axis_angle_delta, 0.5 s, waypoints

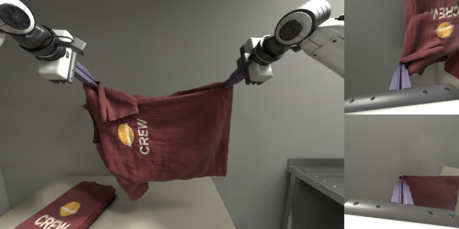R 638 -287 675, 94 0 -34, -34 0 -94, 3. L 640 257 672, 94 0 -34, -34 0 -94, 3. Base. Head -5 8. Camera 162 -7 614, 99 -9 -14, -9 -100 0

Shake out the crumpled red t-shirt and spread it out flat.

right position: 0.0 -0.2 0.0; rotation: -0.10 -0.82 -0.56 0.4; gripper: 0.0
left position: 0.0 -0.1 0.0; rotation: 0.88 0.11 0.46 0.2; gripper: 0.0
head: 0.0 0.2
